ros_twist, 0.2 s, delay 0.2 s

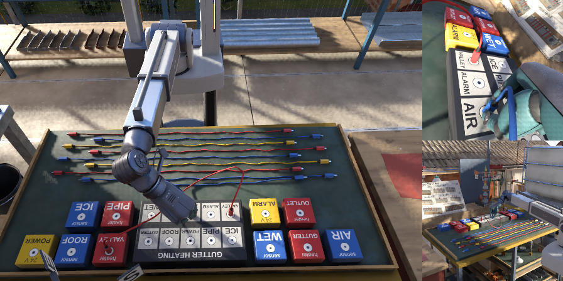R 754 60 71, -13 16 -98, 62 78 5, 0, tips 16 43 120, 17 64 123, 7 32 70, -8 29 64, -17 31 57. Base. Camera 1146 102 849, -64 4 -77, 6 100 0

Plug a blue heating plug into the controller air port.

twist: {linear: {x: 0.000, y: 0.005, z: -0.002}, angular: {x: -0.01, y: -0.03, z: -0.63}}
gripper: {position: 0.000}
thumb: {thumb_x: 0.000, thumb_y: 0.000, thumb_z: 0.000}
index: {index_x: 0.000, index_y: 0.000, index_z: 0.000}
middle: {middle_x: 0.000, middle_y: 0.000, middle_z: 0.000}
ring: {ring_x: 0.000, ring_y: 0.000, ring_z: 0.000}
little: {little_x: 0.000, little_y: 0.000, little_z: 0.000}
cmd_vel: {linear: {x: 0.000, y: 0.000}, angular: {z: 0.00}}
